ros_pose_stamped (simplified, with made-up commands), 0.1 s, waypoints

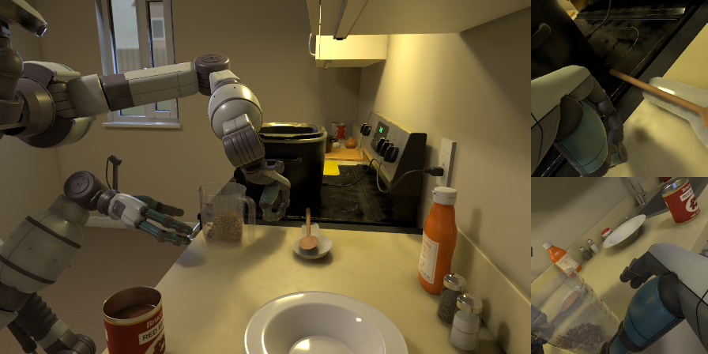R 498 45 65, 81 43 -39, 47 -89 0, 119, tips 22 -14 151, 30 129 154, 6 130 154. L 714 192 26, 0 0 -100, -40 -91 0, 0, tips 23 -50 134, 28 -64 135, 9 -55 81. Camera 820 -718 393, -14 96 -26, 99 15 0
right_pose: {position: {x: 0.4985, y: 0.0452, z: 0.0645}, orientation: {x: -0.809, y: -0.199, z: -0.536, w: 0.134}}
right_gripper: {position: 0.1190}
right_thumb: {thumb_x: 0.0215, thumb_y: -0.0140, thumb_z: 0.1515}
right_index: {index_x: 0.0303, index_y: 0.1293, index_z: 0.1536}
right_middle: {middle_x: 0.0060, middle_y: 0.1302, middle_z: 0.1544}
left_pose: {position: {x: 0.7141, y: 0.1920, z: 0.0262}, orientation: {x: -0.978, y: 0.206, z: 0.002, w: 0.001}}
left_gripper: {position: 0.0000}
left_thumb: {thumb_x: 0.0228, thumb_y: -0.0500, thumb_z: 0.1340}
left_index: {index_x: 0.0279, index_y: -0.0642, index_z: 0.1353}
left_middle: {middle_x: 0.0088, middle_y: -0.0551, middle_z: 0.0809}

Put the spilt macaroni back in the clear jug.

right_pose: {position: {x: 0.4984, y: 0.0446, z: 0.0648}, orientation: {x: -0.810, y: -0.201, z: -0.535, w: 0.132}}
right_thumb: {thumb_x: 0.0215, thumb_y: -0.0143, thumb_z: 0.1522}
right_index: {index_x: 0.0303, index_y: 0.1288, index_z: 0.1536}
right_middle: {middle_x: 0.0061, middle_y: 0.1306, middle_z: 0.1544}
left_pose: {position: {x: 0.7142, y: 0.1916, z: 0.0559}, orientation: {x: -0.979, y: 0.206, z: 0.003, w: 0.001}}
left_gripper: {position: 0.0006}
left_thumb: {thumb_x: 0.0247, thumb_y: -0.0551, thumb_z: 0.1317}
left_index: {index_x: 0.0288, index_y: -0.0604, index_z: 0.1333}
left_middle: {middle_x: 0.0087, middle_y: -0.0545, middle_z: 0.0815}
